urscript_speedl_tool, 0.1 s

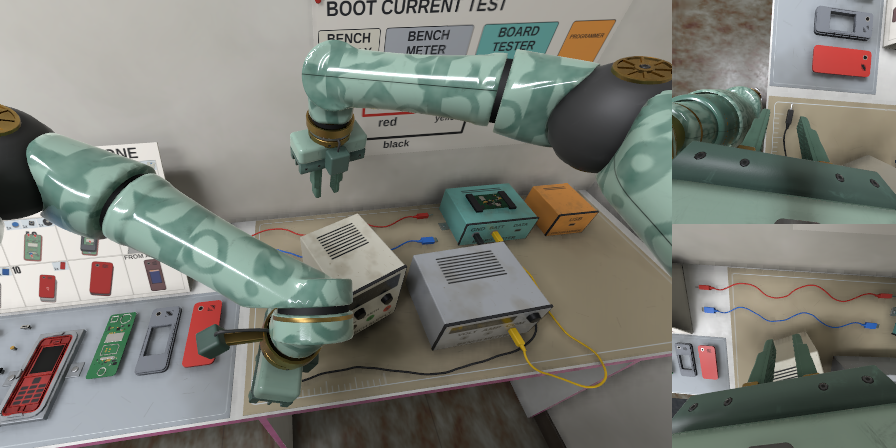R -19 355 437, -7 99 15, 91 0 41, 25. L -107 463 149, -41 91 0, 1 1 100, 39. Base. Head -5 46. Camera 1378, 0 72 70, 100 0 0

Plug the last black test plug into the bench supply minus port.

speedl(in_tool([0.000, 0.000, 0.000, 0.00, 0.00, 0.00]), a=5) # right
rq_move(198) # right
speedl(in_tool([-0.019, 0.017, 0.043, 0.00, 0.00, 0.00]), a=5) # left
rq_move(165) # left
set_base([0.000, 0.000, 0.00])
set_head([0.00, 0.00])
